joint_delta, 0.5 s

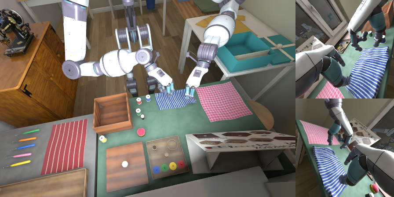R joints 44 27 -70 124 -1 -72 44, 468 121 84, 17 6 -98, 81 56 17, 27, tips 22 25 153, 22 90 155, 8 54 93. L joints 17 64 -30 124 40 -36 11, 515 254 84, 16 -6 -99, -78 61 -16, 27, tips 21 -25 153, 22 -91 155, 9 -55 92. Torso joints 507. Base. Camera 939 -33 745, -56 5 -83, 18 98 -7

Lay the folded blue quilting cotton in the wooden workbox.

R604503469460748540344499t500500500i500499500m500500499 L700488363429783395194501t500500500i500500500m500500499 B500500500
